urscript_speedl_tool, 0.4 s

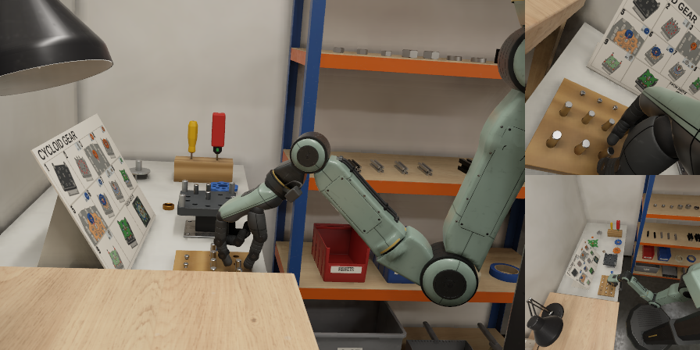R -19 441 986, 0 100 0, -98 0 22, 10, tips 20 35 149, 20 77 151, 8 52 90, -13 49 79. Base. Camera 487, 2 26 97, 100 -7 0

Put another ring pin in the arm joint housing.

speedl(in_tool([0.001, -0.001, 0.007, 0.00, 0.00, 0.00]), a=5)
rq_move(240)
set_thumb([0.001, 0.009, 0.000])
set_index([0.003, -0.013, 0.001])
set_middle([0.000, 0.000, 0.000])
set_ring([0.000, 0.000, 0.000])
set_base([0.000, 0.000, 0.000])
